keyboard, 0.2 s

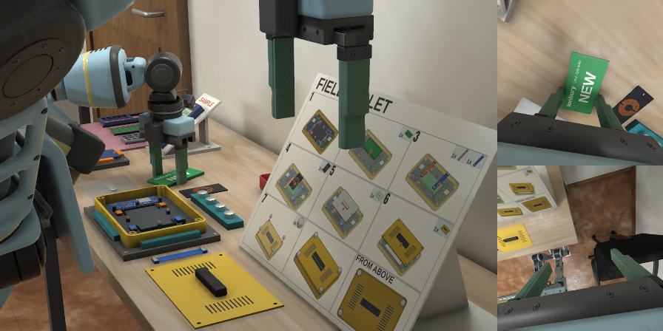R 52 182 696, 0 100 -1, 42 -1 -91, 110. L -175 510 1544, -1 100 0, 76 1 -65, 57. Base. Camera 1283, -1 31 95, 100 3 0

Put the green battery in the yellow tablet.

L> r14 x9
